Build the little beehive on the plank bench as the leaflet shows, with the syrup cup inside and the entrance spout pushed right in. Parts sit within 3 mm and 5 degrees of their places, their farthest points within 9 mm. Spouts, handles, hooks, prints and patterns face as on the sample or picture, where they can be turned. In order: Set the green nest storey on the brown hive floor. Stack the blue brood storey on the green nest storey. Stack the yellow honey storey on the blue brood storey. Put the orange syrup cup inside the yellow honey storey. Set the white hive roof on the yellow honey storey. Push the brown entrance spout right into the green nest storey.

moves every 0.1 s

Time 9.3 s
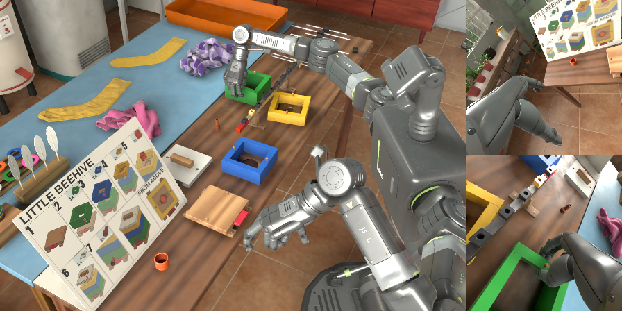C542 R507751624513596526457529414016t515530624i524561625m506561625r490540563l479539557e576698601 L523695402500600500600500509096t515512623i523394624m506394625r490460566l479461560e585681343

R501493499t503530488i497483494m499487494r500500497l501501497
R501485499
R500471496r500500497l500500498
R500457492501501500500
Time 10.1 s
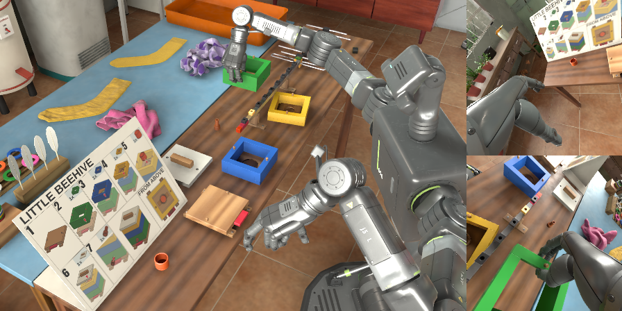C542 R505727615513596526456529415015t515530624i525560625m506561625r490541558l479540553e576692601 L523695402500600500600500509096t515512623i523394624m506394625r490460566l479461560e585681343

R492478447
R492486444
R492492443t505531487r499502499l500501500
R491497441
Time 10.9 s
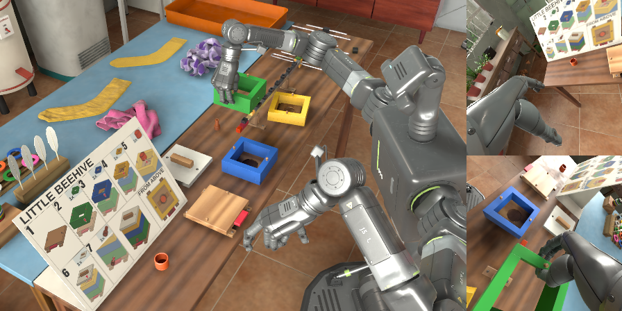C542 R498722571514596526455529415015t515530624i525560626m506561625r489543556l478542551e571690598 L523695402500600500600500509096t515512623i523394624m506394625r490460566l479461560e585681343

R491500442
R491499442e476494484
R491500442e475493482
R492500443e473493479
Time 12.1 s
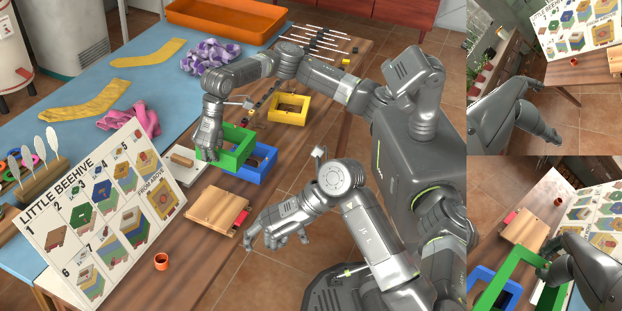C542 R487725502514596525455529416015t515530624i525560626m506561625r489543556l478542551e540684568 L523695402500600500600500509096t515512623i523394624m506394625r490460566l479461560e585680343

R491502444e478497455
R491502444e480497452
R492505446e483499452
R493509449e486503453
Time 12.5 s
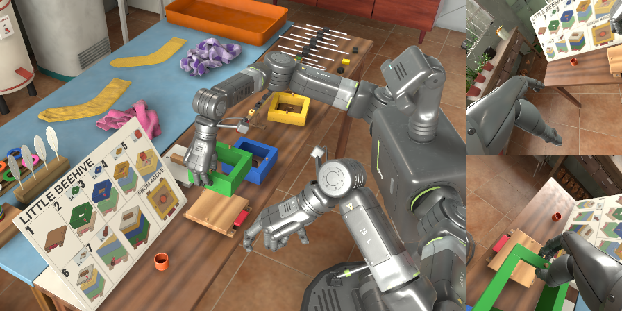C542 R483727479514596525455529416015t515530624i525560626m506561625r489543556l478542551e532683549 L523695401500600500600500509096t515512623i523394624m506394625r490460566l479461560e585680343

R494514457e489506459
R496518469i496483493m500488495
R498520483
R499517493
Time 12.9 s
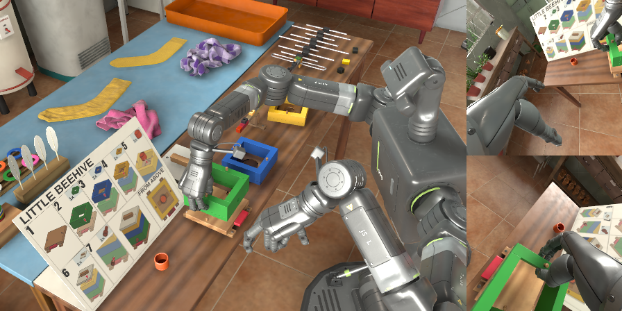C542 R481734465514596526455529416015t515530624i524560626m506561625r489543556l478542551e529687537 L523695401500600500600500509096t515512623i523394624m506394625r490460566l479461560e585681343

R501511499
R501505501
hold
R501498501501501500500
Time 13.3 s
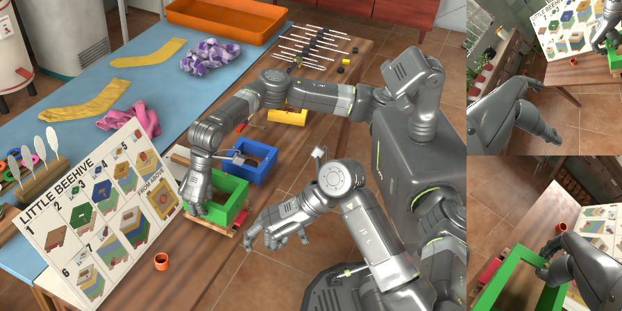C542 R481738465514596525455529416015t515530624i524560626m506561625r489543556l478542551e529688537 L523695401500600500600500509096t515512623i523394624m506394625r490460566l479461560e585681343

hold
hold
hold
hold
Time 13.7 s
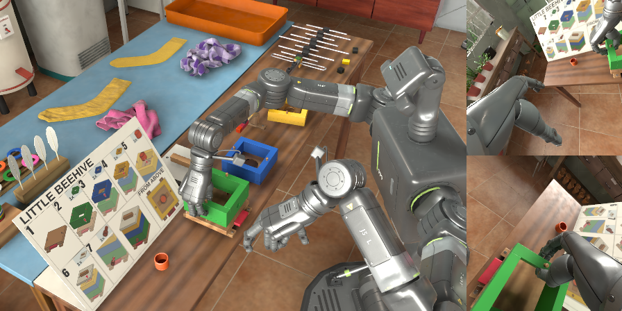C542 R481738464514596526454529416015t515530624i524560626m506561625r489543556l478542551e529688537 L523695401500600500600500509096t515512623i523394624m506394625r490460566l479461560e585681343

R501498502
R501498503
R501498503
hold
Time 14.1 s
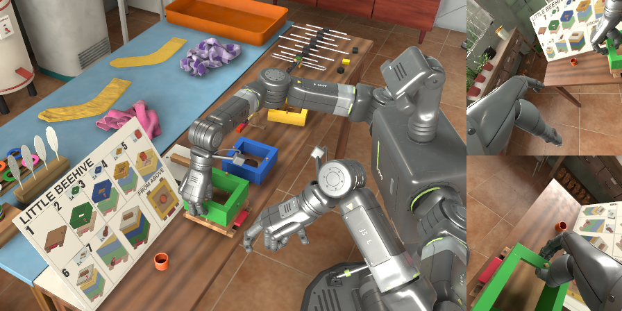C542 R481738465514596526454529416015t515530624i524560626m506561625r489543556l478542551e529688537 L523695401500600500600500509096t515512623i523394624m506394625r490460566l479461560e585681343

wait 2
R502500501
R502502501501502499500
R502503501
R501504500500502500500
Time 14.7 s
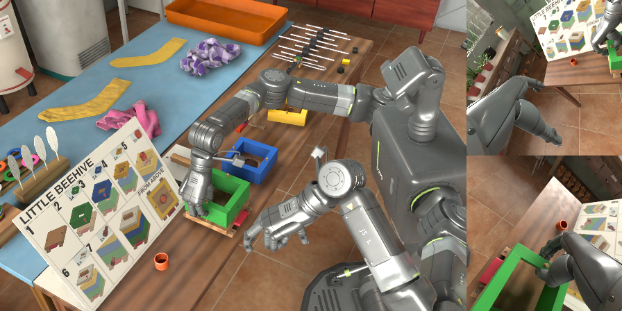C542 R481739465515595526453530417015t515530624i524560626m506561625r489543556l478542551e529689537 L523695401500600500600500509096t515512623i523394624m506394625r490460566l479461560e585681343

R501505500
R501505501
R501502501
R501500501
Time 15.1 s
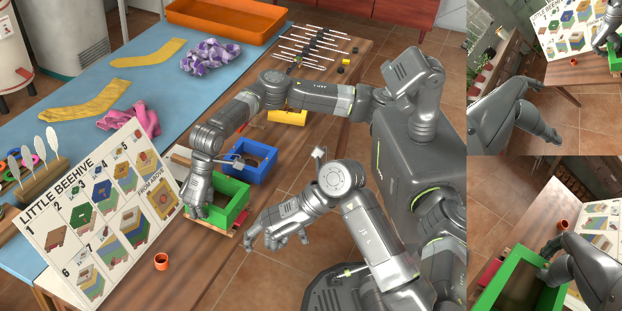C542 R481741465515596525452529417015t515530624i524560626m506561625r489543556l478542551e529690538 L523695401500600500600500509096t515512623i523394624m506394625r490460566l479461560e585681343

hold
R501499501
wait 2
R501501501500500499500
R500503502499500498500t503524491i498487495m499491496
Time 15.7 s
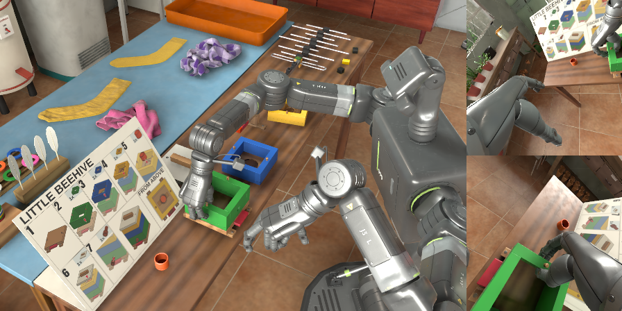C542 R481742465515596525452529417015t515530624i524560625m506561625r489543556l478542551e529690538 L523695401500600500600500509096t515512623i523394624m506394625r490460566l479461560e585681343

Rt501508498i499496499m500497499
R500501502t500499500i500501500m500501500
Rt500499500i500501500m500501500
R501496501t500499500i500502500m500502500
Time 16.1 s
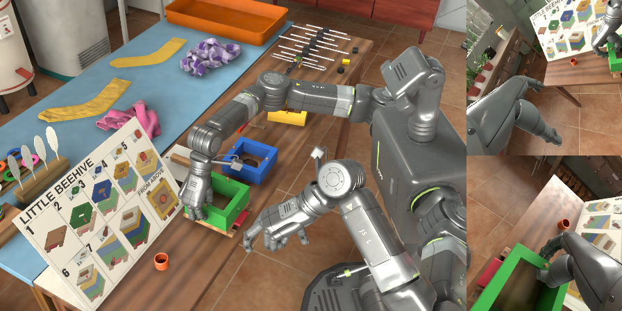C542 R481743465517596524453529417020t515528624i524562626m506563625r489543556l478542551e529691537 L523695401500600500600500509096t515512623i523394624m506394625r490460566l479461560e585681343

R502488500500500501500t500498500i500502500m500502500
R503479500501500502500t500498500i500502500m500503500
R504467503t500492500i500509500m500508500r500498504l501498502e503481500
R505458508t500495500r500499503l500499503e503477501
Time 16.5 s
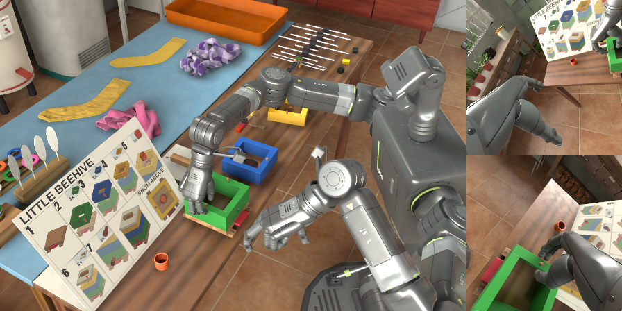C542 R481733466515596525452529417030t515523624i524568626m506568625r490542558l478541552e529687537 L523695401500600500600500509096t515512623i523394624m506394625r490460566l479461560e585681343

R509454517500499500500r500498507l501498505e506477512
R514459527r500500504e508482523
R518471539500499500500r500500504l500500502e511487536
R522485546500499500500r500500502l500500502
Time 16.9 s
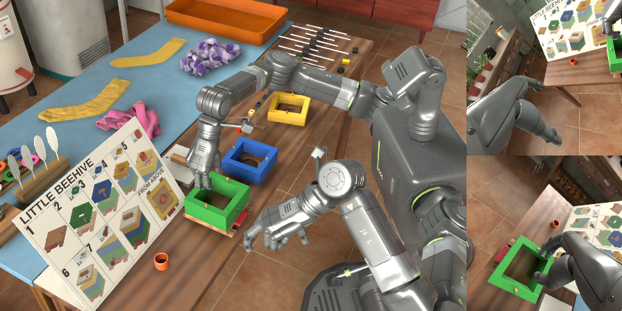C542 R487719477514596525453529417035t515521624i524572626m506571625r490541563l478540556e532679547 L523695401500600500600500509096t515512623i523394624m506394625r490460566l479461560e585680343

R524499550t500501500r500500502
R525507550500499499500r500500502
R525513550500499499500l501500501
R525516548500498500500r500499501l501500501e526510546
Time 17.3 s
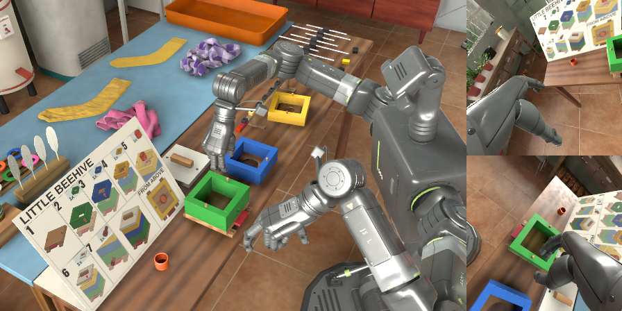C542 R496723497514596525454529416035t515522624i524572626m506571625r490541565l478540558e540683567 L523695401500600500600500509096t515512623i523394624m506394625r490460566l479461560e585681343

R524518547
R523520546r500499501l500500501
R520523540500499499500
R516524532
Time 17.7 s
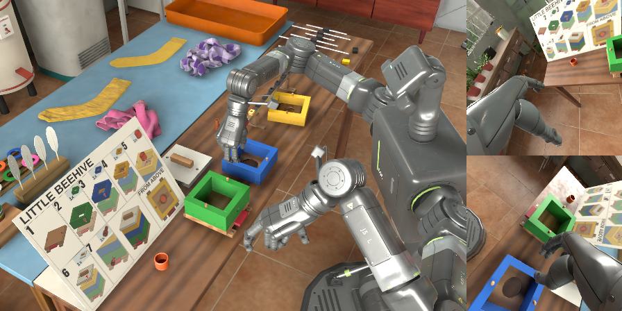C542 R505732514513596525456529415035t515522624i524572626m506571625r490540566l478539559e552688584 L523695402500600500600500509096t515512623i523394624m506394625r490460566l479461560e585681343

R510522520
R505517510
R502509503
hold
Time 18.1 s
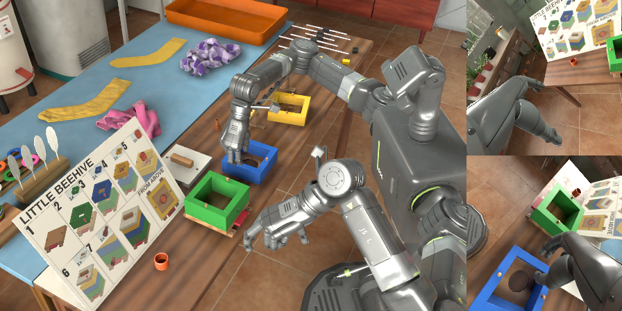C542 R506738518514596526456529415035t515522624i524572626m506571625r490540566l478539559e556692588 L523695402500600500600500509096t515512623i523394624m506394625r490460566l479461560e585681343

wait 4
R501499499
hold
R501499499
hold
hold
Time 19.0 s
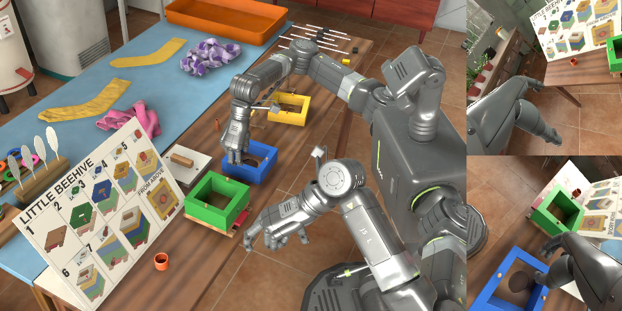C542 R507738518514596526456529415035t515522624i524572626m506571625r490540566l478539559e556692588 L523695402500600500600500509096t515512623i523394624m506394625r490460566l479461560e585681343

hold
R501504500
R501511500
R501521500
R501526501t500503500i500495499m500498500
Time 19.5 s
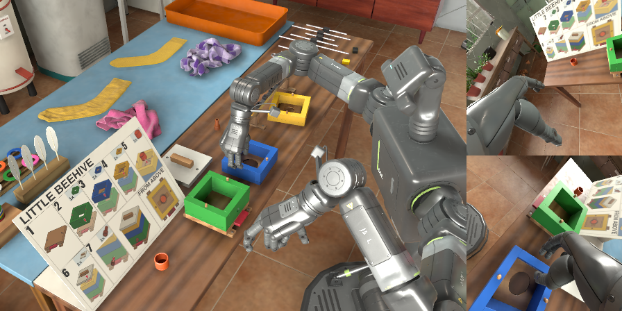C542 R507742518514596526456529415035t515522624i524572626m506571625r490540566l478539559e556693588 L523695402500600500600500509096t515512623i523394624m506394625r490460566l479461560e585681343

R501526501t500505500i500493499m500495500e500506500
R501522501t500505500i500494500
R501515500t500505500i500496500m500495500
R501510500t500504500i500496500m500495500
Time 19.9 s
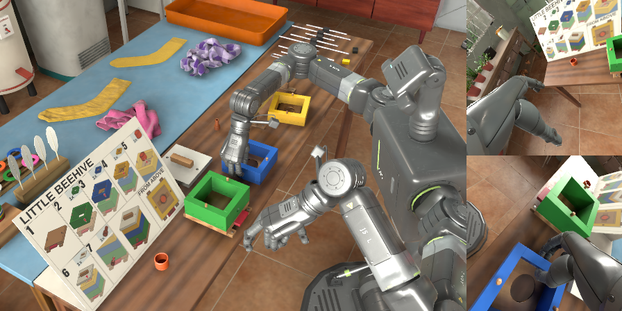C542 R507752518514596526456529415023t515527624i524565625m506566625r490540566l478539559e556696588 L523695402500600500600500509096t515512623i523394624m506394625r490460566l479461560e585680343

Rt500504500i500495500m500495500
Rt500504500i500495500m500495500
R501499500t500505498i499498499m500498499
Rt501517494i498493497m499493497r500500497l501500498
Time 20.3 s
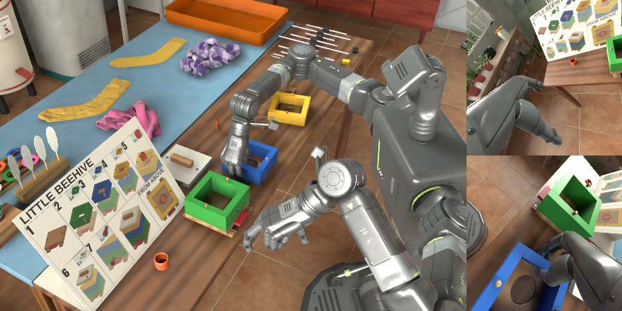C542 R506753518514596526456529415018t515529624i524563625m506563625r490540566l478539559e556696588 L523695401500600500600500509096t515512623i523394624m506394625r490460566l479461560e585680343

Rt503528489i498488495m499489494
Rt503530488i498486495m499487494r500500497l501500497
Ri498486495r500500497
Rl501500498
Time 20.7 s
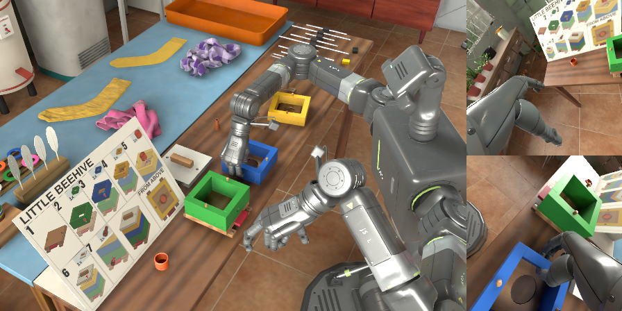C542 R507753518514596525456529415015t515531624i523562625m506562625r490540562l479540556e556696588 L523695402500600500600500509096t515512623i523394624m506394625r490460566l479461560e585680343

Rm500487494r500500497l500500498
Rr500500497l500500498
R501498500
R501491500r500501497l500501498
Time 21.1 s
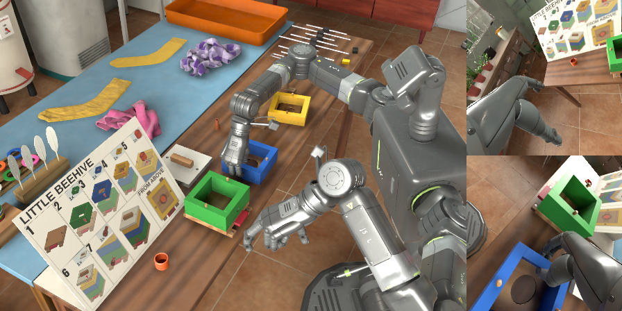C542 R507753518514596525456529415016t515531624i523562625m507562625r490540559l479540554e556696588 L523695402500600500600500509096t515512623i523394624m506394625r490460566l479461560e585680343

R501482500501499500500
R500470498501494500500
R501464496501489500500r500501499l500501498
R501465494500484500500
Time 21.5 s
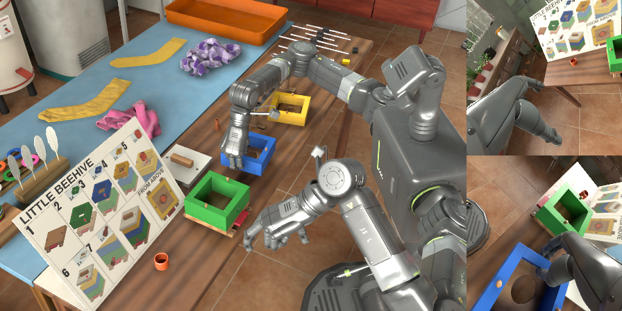C542 R506742517511596527464529411016t515531624i523562625m507562625r490541557l478541552e555694588 L523695402500600500600500509096t515512623i523394624m506394625r490460566l479461560e585680343

R501470493500481500500
R501473492501480500500r500501499
R501475490501480499500e488489487
R500476487501480499500e486488484
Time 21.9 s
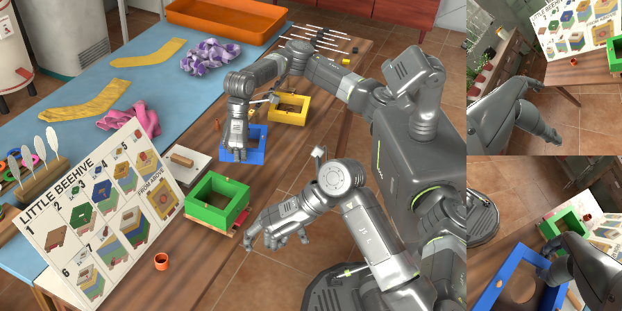C542 R506732514503596529490529405016t515531624i523562625m507562625r490542556l478541551e552690584 L523695402500600500600500509096t515512623i523394624m506394625r490460566l479461560e585680343

R500478485501480500500
R500480482500480500500
R500482480500480500500
R499485478500480500500
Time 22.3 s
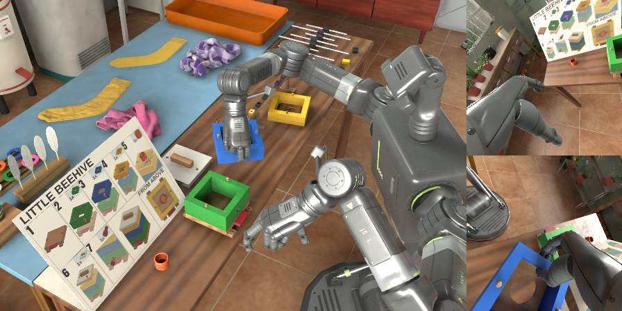C542 R505724506495596528517529406016t515531624i523562625m507562625r490542556l478541551e546687576 L523695402500600500600500509096t515512623i523394624m506394625r490460566l479461560e585680343

R499488477501480500500
R499491477501480500500
R500493476501480500500
R500494476500480501500e486495474
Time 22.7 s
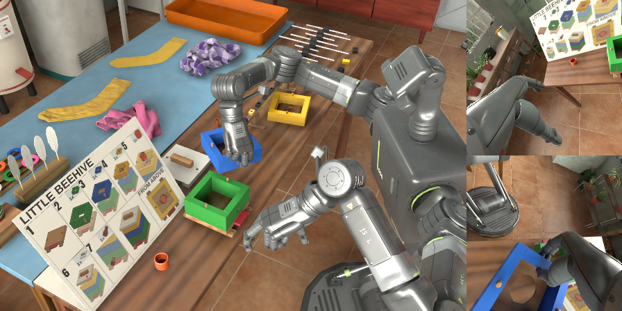C542 R504722496488596526543529414016t515531624i523562625m507562625r490542556l478541551e539686566 L523695401500600500600500509096t515512623i523394624m506394625r490460566l479461560e585680343

R499495475500480501500e487495473
R499496476501480500500e488496472
R499496476501480500500e488498470
R499497476500480500500e489498470
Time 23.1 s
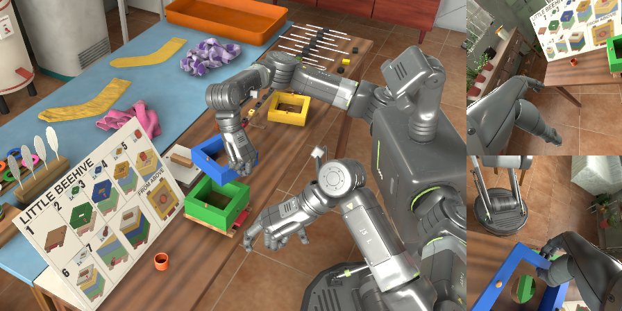C542 R503720486481596522565529430016t515531624i523562625m507562625r490542556l478541551e534684555 L523695401500600500600500509096t515512623i523394624m506394625r490460566l479461560e585680343

R499497476500480501500
R499498476500481501500
R499498476500483501500
R499504477500487501500
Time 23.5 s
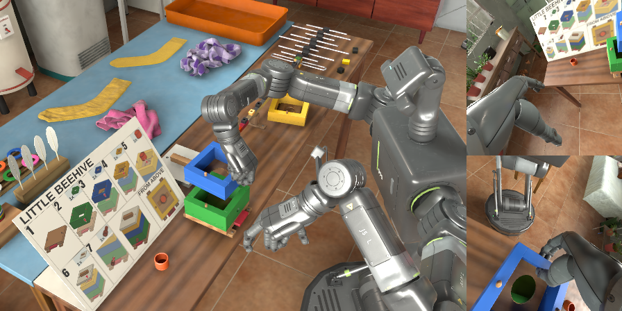C542 R502720476476596516580529448016t515531624i523562625m507562625r490542556l478541551e531684543 L523695401500600500600500509096t515512623i523394624m506394625r490460566l479461560e585681343

R499508479501491501500
R499511487500495501500
R500510495
R501507501
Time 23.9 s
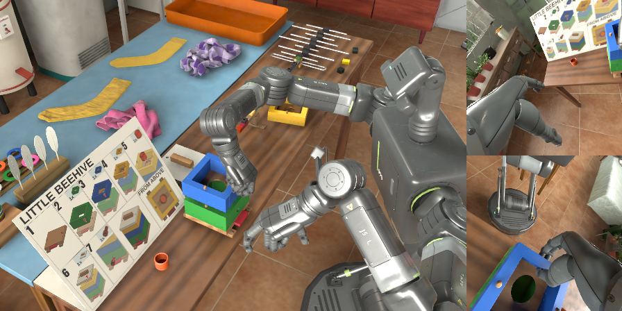C542 R502725471474596514583529453016t515531624i523562625m507562625r490542556l478541551e529686537 L523695401500600500600500509096t515512623i523394624m506394625r490460566l479461560e585681343

hold
hold
hold
hold
hold
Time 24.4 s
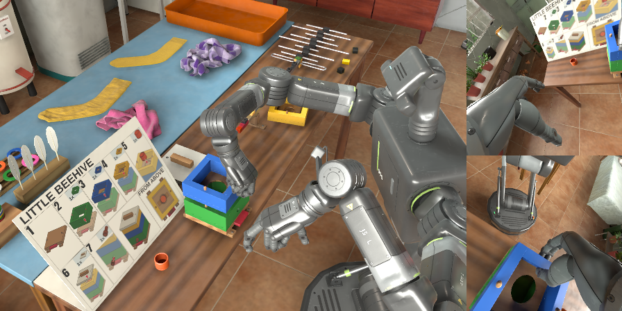C542 R502726471474596514583529453016t515531624i523562625m507562625r490542556l478541551e529687537 L523695401500600500600500509096t515512623i523394624m506394625r490460566l479461560e585681343

hold
R501498502
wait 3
R501499501
R501500501
R501502501
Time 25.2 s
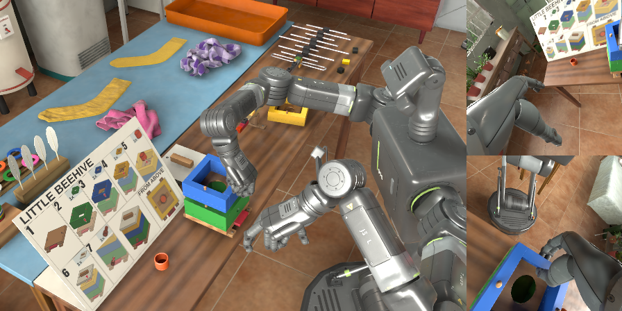C542 R502726471474596514583529453016t515531624i523562625m507562625r490542556l478541551e529687538 L523695401500600500600500509096t515512623i523394624m506394625r490460566l479461560e585681343

R501503501500501500500
R501505501e500500500
R501505501500501501500
R502504501
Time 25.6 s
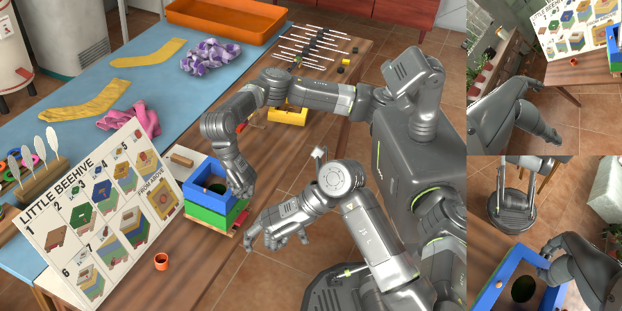C542 R502728471475596514583529452016t515531624i523562625m507562625r490542556l478541551e529687538 L523695401500600500600500509096t515512623i523394624m506394625r490460566l479461560e585680343

R502503501
hold
hold
hold
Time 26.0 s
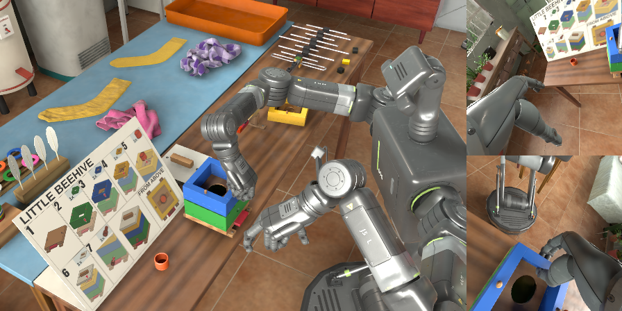C542 R502729471474596514583529452015t515531624i523562625m507562625r490542556l478541551e529688538 L523695401500600500600500509096t515512623i523394624m506394625r490460566l479461560e585680343

R501501501500500500500
R500503501500500499500t503522492i499490497m499489496r500501500
Rt501508498i500497499m499496499
Rt500499500i500501500m500501500r500499500
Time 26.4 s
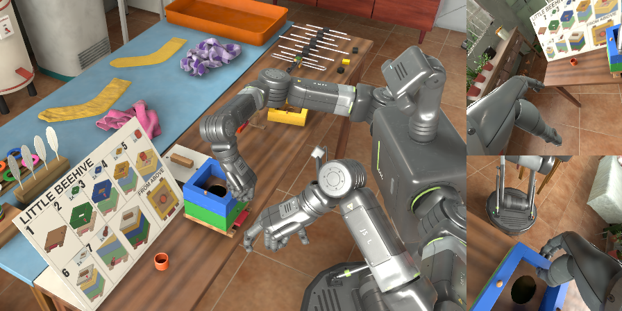C542 R502731471476596514583528452016t515531624i524562625m507563625r490543556l478541551e529689538 L523695401500600500600500509096t515512623i523394624m506394625r490460566l479461560e585680343

R501498501t500498500r500499500
R501495501t500498500i499502500m501502500 L500499502t500497501i501506501m500503500
R502487501t500498500i500502500m500502500 L495502504t500492501i501511501m500508500
R502478503500500501500t500498500i500502500m500503500 L488507507500501500500t500488501i500514501m500512500
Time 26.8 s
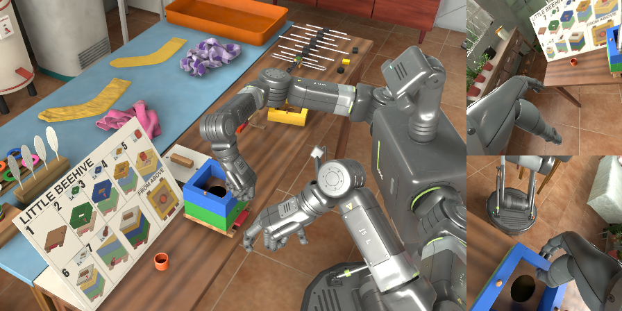C542 R502729471475596514583529452021t515528624i523565625m507565625r490542556l478541551e529688538 L522695402500600500600500509095t515509624i524401625m506397625r490460566l479461560e584680343

R504468509500502501500t500493500i500506500m500506500r500500503l500500502 L478515511500504500500t500489500i500512500m500512500
R507463517500505501500t500494500m500506500r500499504l500499503e506480514 L470520515500508500500t500489500i500511500m500512500
R513467530500509500500i500505500r500497505l501498506 L463524518500511500500t500487500i500510500m500512500
R517476542500513500500r500499506 L460526520500513501500t500493500i500505500m500510500
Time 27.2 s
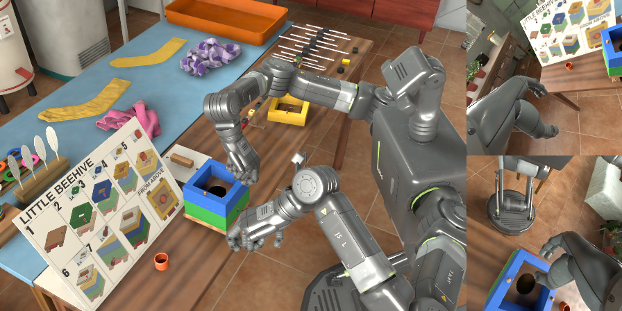C542 R504716477475595516579530447033t515522624i523570625m507571625r490540560l478540554e531681544 L511703407501600500600499499065t515494624i524416626m506413625r490460566l479461560e577683346

R520489551500516499500i501501500l500500503 L458528521500514501500t500495500i500503500m500505500
R521498553500517499500r500501503l500500502e522503556 L458528521500515501500t500499500m501500500
R521507553500518500500r500500502l500500502 L458528520500514501500t500491500i500505500m500503500r500500499l500499499
R521510553500518500500 L458527519500514501500t500499500i500501500m500501500e476510519
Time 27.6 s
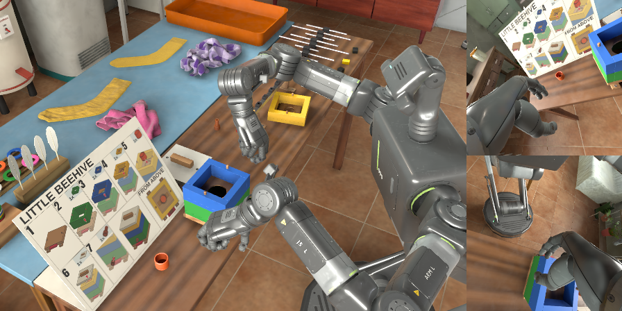C542 R512714498479596521565530430035t515522624i524571625m507572625r490540565l478540558e539682566 L494714414501600500598499480055t515488624i524419626m506418625r490460566l479461560e567689352

R522512552500518500500 L458527519500514501500t500494500i500503500m500504500
R521513552500518499500l500500501 L458527519500515501500t500502500i500498500m501500500
R521514552500518499500 L458529520500515501500m500499500r500500501l501500501
R520513551500518499500 L458528519500514501500m500499500
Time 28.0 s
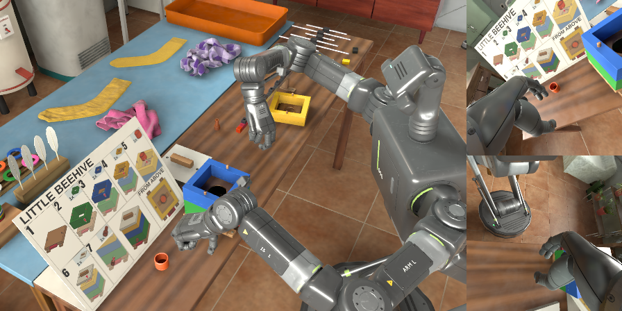C542 R520720519486596525546529416035t515522624i524571625m507572625r491540566l478539559e554688586 L477726422501600500592499460051t515486624i524420626m507420625r490460566l479461559e557694362

R521513551500518500500e549509538 L458527519500514501500
R521513551500518500500 L458526519501514501500
R521512551500518500500 L462524517501511501500
R521513551501518499500 L467522515500508501500
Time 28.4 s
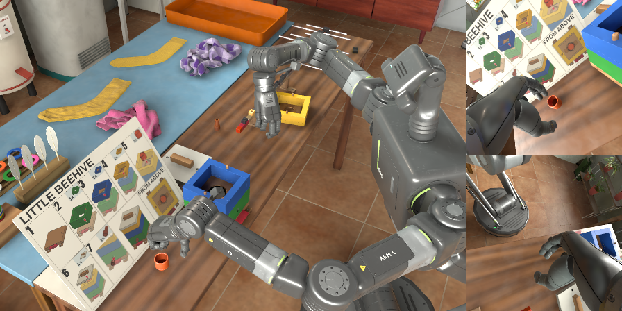C542 R528726540492596528523529407035t515522624i524571625m507572625r491540566l478539560e575692600 L460737430501600500583499444053t515487624i524419626m506419625r490460566l479461560e546700378

R521513550501518500500 L476515511500505501500
R521513550500517500500 L484509507
R521513551500518500500 L492504502
R521512551500518500500
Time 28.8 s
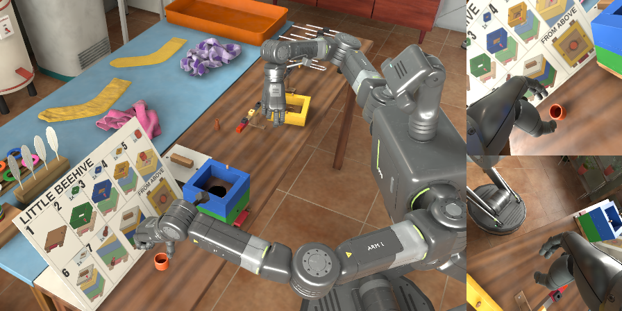C542 R536732561500596529500529404035t515522624i524571625m507572625r491540566l478539560e597697607 L452742433501600500580499441053t515487624i524419626m506419625r490460566l479461560e542702388

R521512551501518500500e548508504
R520512550501516500500e544510501
R519512546501513500500e536508498
R517510541500509500500 L501498499
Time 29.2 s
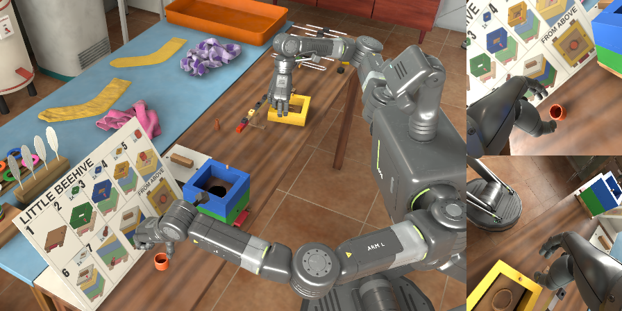C542 R544737581506596528479529407035t515522624i524571625m507572625r491540566l478539560e616700608 L452742433500600500581500441053t515487624i524419626m506419625r490460566l479461560e542702388

R514508531
R509504521
R505502510501500499500
hold
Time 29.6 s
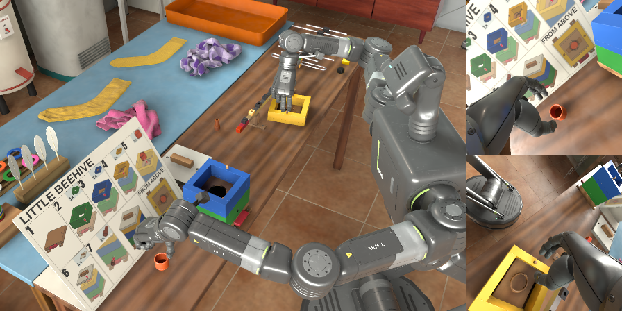C542 R548740591508596528475529408035t515522624i524571625m507572625r491540566l478539560e622700607 L452742433500600500581500441053t515487624i524419626m506419625r490460566l479461560e542702388

hold
hold
hold
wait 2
R501498498 L502498498
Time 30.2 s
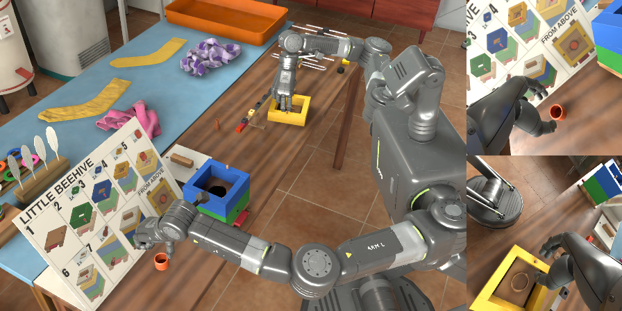C542 R548740591508596528475529408035t515522624i524571625m507572625r491540566l478539560e622700607 L452742433500600500581500441053t515487624i524419626m506419625r490460566l479461560e542702388

R501498497 L502497498
hold
hold
hold
R501505500
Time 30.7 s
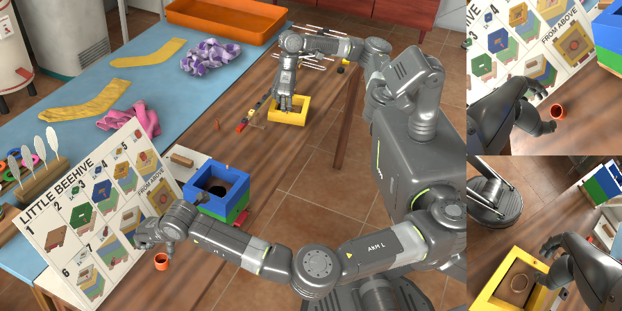C542 R548740590508596528475529408035t515522624i524571625m507572625r491540566l478539560e622700607 L452742433500600500581500441053t515487624i524419626m506419625r490460566l479461560e542702387

R501512500
R501520499
R501525499t500502500i500498500m499497500
R501525499t500505500i500496500m499495500
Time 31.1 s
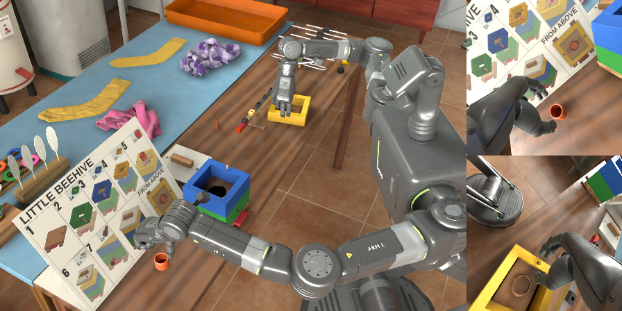C542 R548747590508596528475529408034t515522624i524571625m507571625r491540566l478540560e623700607 L452742433500600500581500441053t515487624i524419626m506419625r490460566l479461560e542702387

R501521499i500496500
R501515499t500504500i500496500m500495500
R501509499t500504500i500496500m500495500
R501504499t500504500i500496500m500495500
